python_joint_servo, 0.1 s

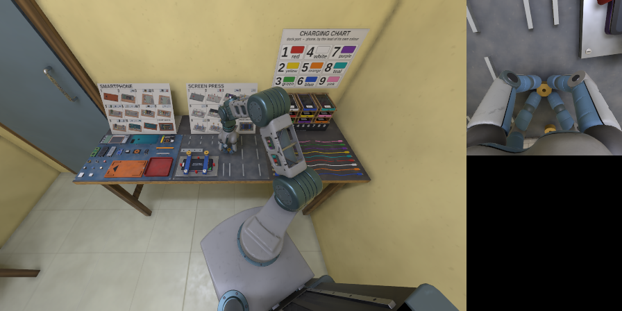R joints 68 -73 39 93 0 48 -5, 548 -113 20, 0 0 -100, 98 19 0, 22, tips 0 -20 158, 20 0 158, 0 22 158, -22 0 158. Torso joints 535. Base. Head -27 52. Camera 7 129 717, 55 -28 -79, -45 -89 0
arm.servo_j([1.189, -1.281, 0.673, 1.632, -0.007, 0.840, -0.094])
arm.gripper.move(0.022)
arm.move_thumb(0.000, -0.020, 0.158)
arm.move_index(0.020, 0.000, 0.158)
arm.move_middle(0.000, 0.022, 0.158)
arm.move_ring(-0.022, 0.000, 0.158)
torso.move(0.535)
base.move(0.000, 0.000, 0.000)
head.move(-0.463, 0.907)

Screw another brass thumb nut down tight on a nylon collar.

arm.gripper.move(0.007)
arm.move_thumb(0.000, -0.018, 0.157)
arm.move_index(0.017, 0.000, 0.156)
arm.move_middle(0.000, 0.018, 0.157)
arm.move_ring(-0.019, 0.000, 0.156)
